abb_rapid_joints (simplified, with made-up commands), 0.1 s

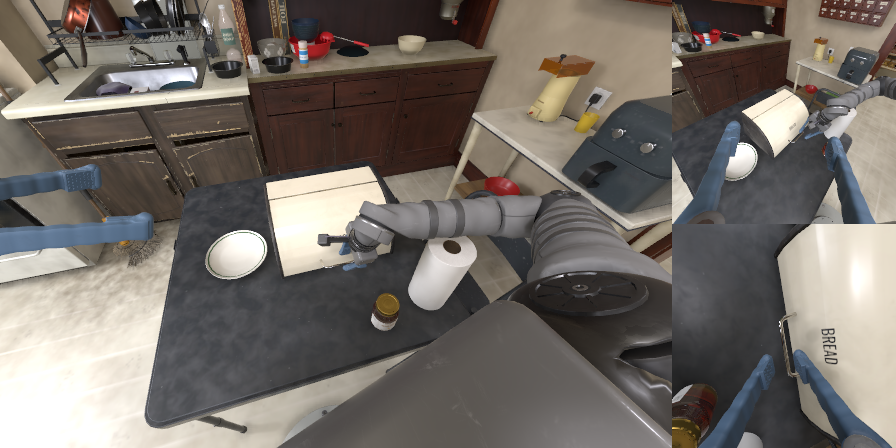R joints 42 64 -67 130 -164 91 -39, 440 -270 819, 36 2 -93, 91 -22 34, 29. L joints 62 61 -35 136 -103 68 -15, 432 89 1210, 37 -81 -45, -92 -39 -5, 124. Camera 89 -38 1426, 59 -33 -74, -49 -87 0
T_ROB_R: MoveAbsJ [42.1,63.9,-66.7,130.0,-163.8,91.1,-39.0], v10, fine, tool0;
T_ROB_R: g_MoveTo 29.1;
T_ROB_L: MoveAbsJ [62.2,60.6,-34.8,135.9,-102.7,68.0,-14.6], v10, fine, tool0;
T_ROB_L: g_MoveTo 124.0;

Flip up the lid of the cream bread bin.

T_ROB_R: MoveAbsJ [41.8,63.5,-67.0,129.3,-163.9,90.4,-38.8], v30, fine, tool0;
